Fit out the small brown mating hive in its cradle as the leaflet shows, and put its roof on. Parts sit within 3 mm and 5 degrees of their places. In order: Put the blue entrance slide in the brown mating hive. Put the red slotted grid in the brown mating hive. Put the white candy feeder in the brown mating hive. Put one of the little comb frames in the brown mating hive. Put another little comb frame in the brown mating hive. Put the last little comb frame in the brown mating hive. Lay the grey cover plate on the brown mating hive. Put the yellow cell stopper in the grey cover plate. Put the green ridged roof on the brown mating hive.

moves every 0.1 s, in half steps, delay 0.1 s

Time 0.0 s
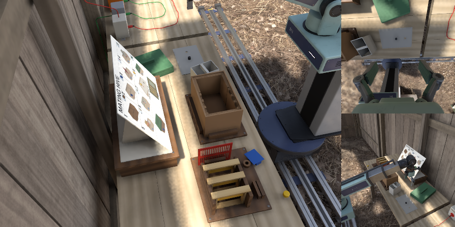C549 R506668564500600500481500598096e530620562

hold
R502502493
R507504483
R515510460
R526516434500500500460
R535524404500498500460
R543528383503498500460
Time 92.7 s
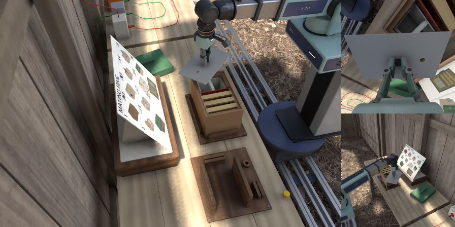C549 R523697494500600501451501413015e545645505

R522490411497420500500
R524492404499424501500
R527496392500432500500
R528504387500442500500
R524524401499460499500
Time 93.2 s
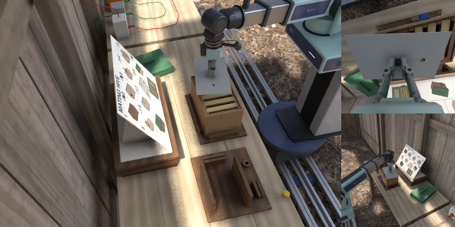C549 R528696473500600501506501400015e549643488

R517542426499476499500
R509546459
R504538483
R502522496
R500510500
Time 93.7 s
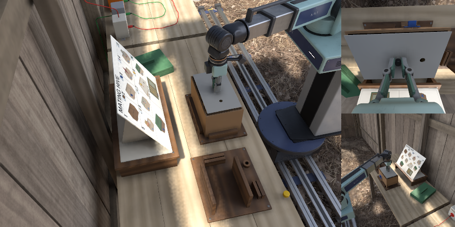C549 R531704461501600501521500402015e551650475

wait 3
R499500501
R499502501
R499506501
R500510500
R501514501
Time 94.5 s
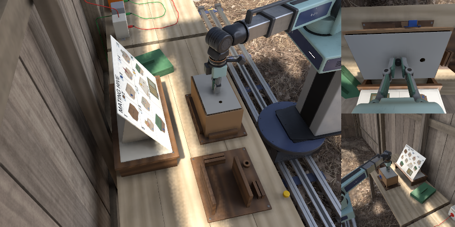C549 R531705461501600500521500402015e551651475

R501514501
hold
hold
hold
R500502500500500500513
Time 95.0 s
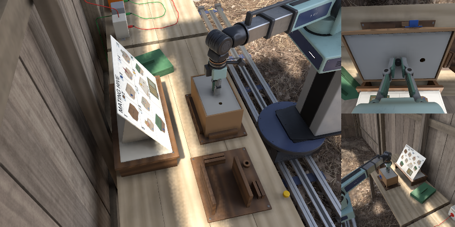C549 R531707461501600500521500402015e551653475

hold
hold
hold
R500496500
R500486500
R500472497
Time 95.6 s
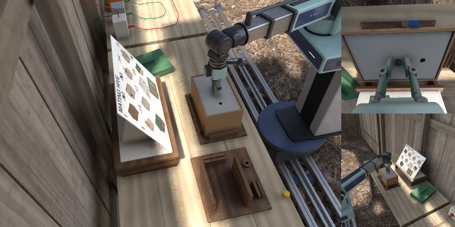C549 R531707461501600500521500402028e551653475

R506452486
R514438471500504500508
R535446440500512500500
R550468409500522500500
R562496389500536500500
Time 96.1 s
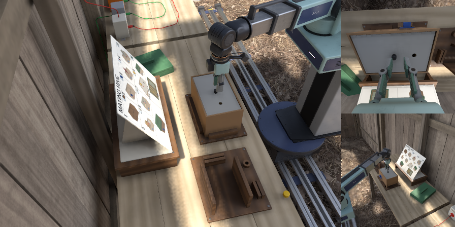C549 R533697456500600500518500402029e553645471

R565516383500548500500
R563526385500556500500
R562530389500560500500
R560530390499564501500
R560532390499564501500
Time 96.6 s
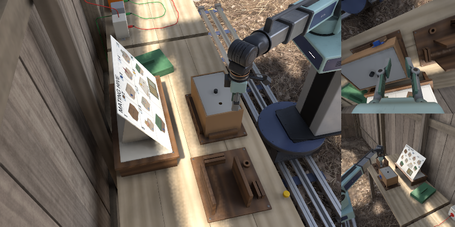C549 R547700432500600501483501401036e564647449

R560532390497564500500
R560532390499564499500
R560532390499564499500
R560530390500564500500
R560530390499564501500
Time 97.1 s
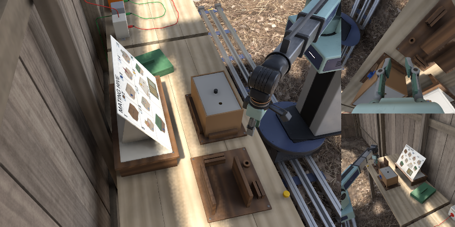C549 R560707407500600500439500421036e575653428

R560530390499564501500
R562532389499564499500
R562532386499560499500
R565538383500554500500
R563548385500544500500
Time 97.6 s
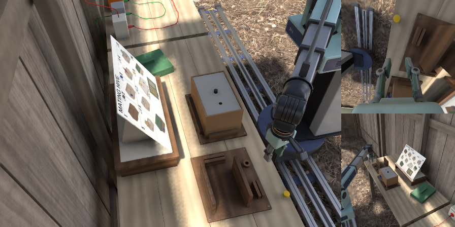C549 R574714383500600500409500458036e585658405

R554564404500530500500
R538572428499518499500
R522566462
R509550484
R503528497
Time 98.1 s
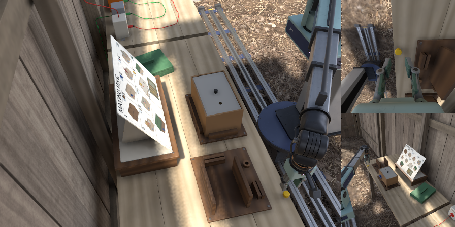C549 R584727363500600501402500479036e594670386

R500512500
hold
hold
R497510500
R497520500
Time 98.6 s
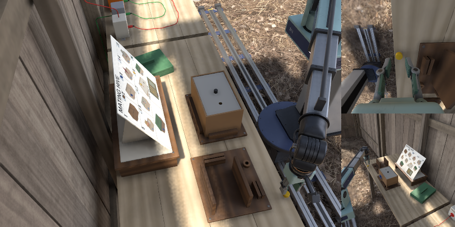C549 R585730363500600500402500479036e594673386

R494534500
R497540500
R497538500
R500528500
R500514500
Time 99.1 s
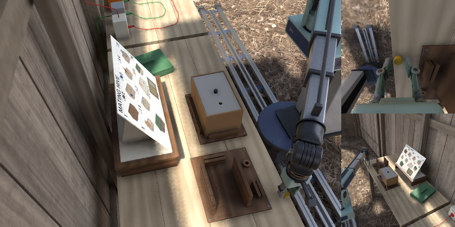C549 R584738363500600500402500479036e594679386

R500506500
hold
R500502500500502500478
hold
R500500500
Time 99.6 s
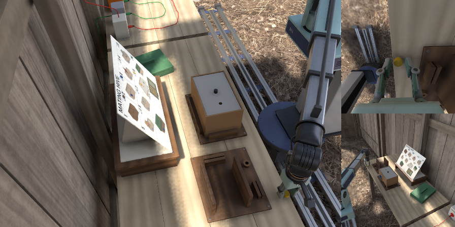C549 R584739363500600500402500480031e593681386

hold
hold
hold
R500500500500500500492
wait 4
R500488500
R499474501
R494448511
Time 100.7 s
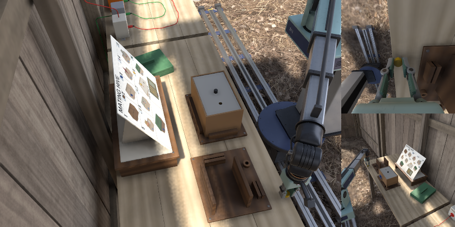C549 R584738363500600500402500480021e593680386

R484426525
R466416555
R450420585
R436432608
R430440619
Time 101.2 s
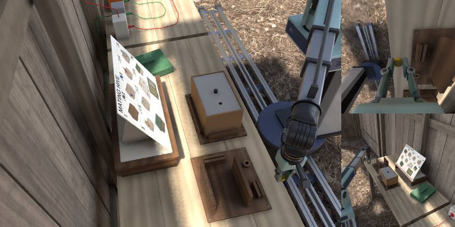C549 R578723373500600500402500480021e589667394

R427446622501500501500
R427448622
R427446622
R427448622
R424446622
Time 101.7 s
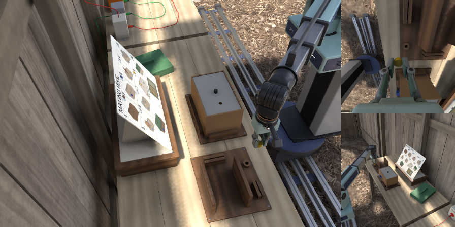C549 R561710400500600500402500480021e577657419

R427448622
R425446620
R427448622
R425452620
R430462616
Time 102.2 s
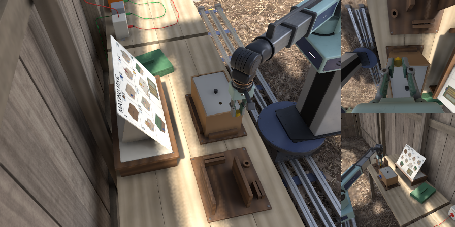C549 R545698427500600500402500480021e563646443

R441486599
R455510575
R473526545
R489528521
R497520505
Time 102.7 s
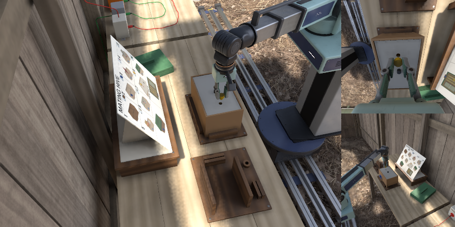C549 R534698445500600500402500480021e553645460

hold
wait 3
R500502500
R501506501
R501510501
R501512501
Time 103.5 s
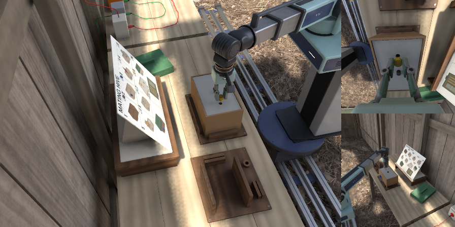C549 R534700445500600500402500480021e553647461

R500516500
R500518500
R500518500
R500518500
R500522500
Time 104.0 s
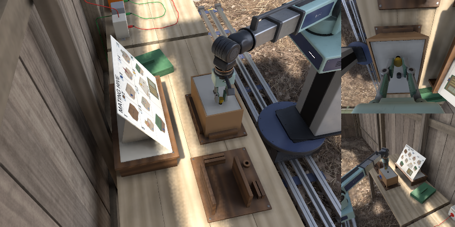C549 R534704445500600500402500480021e553650461

R500526500
R500524500
R500520500
hold
hold
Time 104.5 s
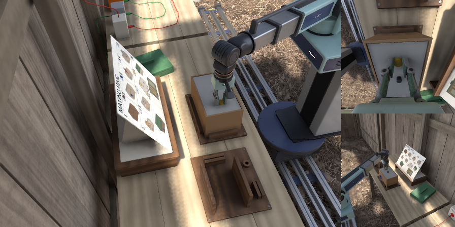C549 R534707445499600500402499480021e553653461

R500508500
R500502500
hold
hold
R500500500500500500513
hold
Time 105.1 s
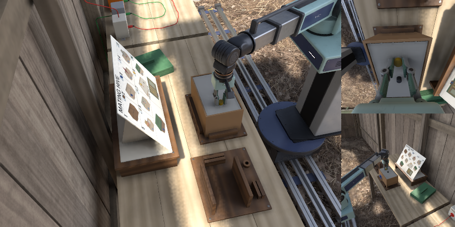C549 R534707445499600500402499480021e553653461

hold
hold
R500498500
R500488500
R499476501
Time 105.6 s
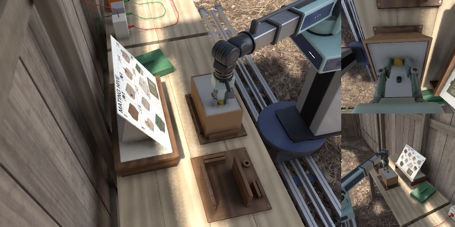C549 R534707445499600500402499480034e554653461

R491458511
R477448526500502500510
R452456551500508500500
R431474575500514500500
R414496596500524500500
